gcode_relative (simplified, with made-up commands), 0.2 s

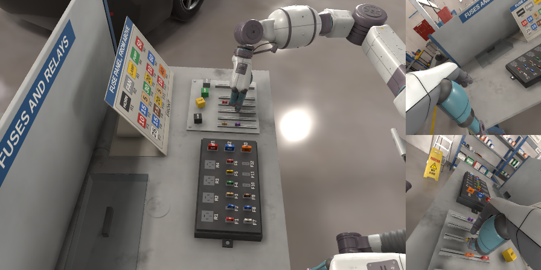R 630 -443 41, 3 10 -99, 27 96 10, 2, tips 21 41 153, 24 75 155, 9 54 93. L 501 248 288, 0 0 -100, -100 0 0, 119, tips 22 14 152, 30 -130 154, 6 -130 154. Camera 740 411 905, 1 -63 -77, -100 -4 1

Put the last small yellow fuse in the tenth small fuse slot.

T1 G91 G1 X-0.2 Y0.0 Z-8.6 A0.1 B0.2 C0.5 S3.0
